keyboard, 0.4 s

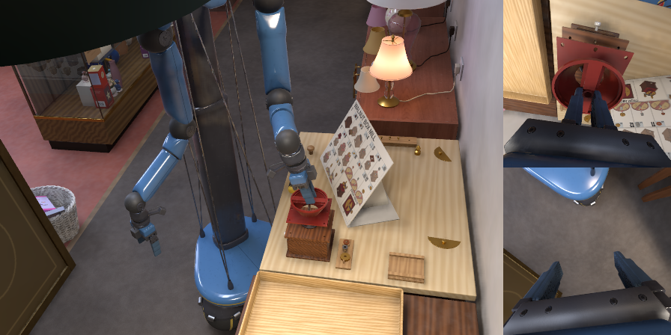R -540 1385 1344, 0 100 0, 71 0 -70, 94. L 78 1092 1222, 27 96 -7, 24 1 97, 19. Base. Camera 2111, -6 61 79, 99 10 0

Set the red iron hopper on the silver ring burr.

L> f10 x19
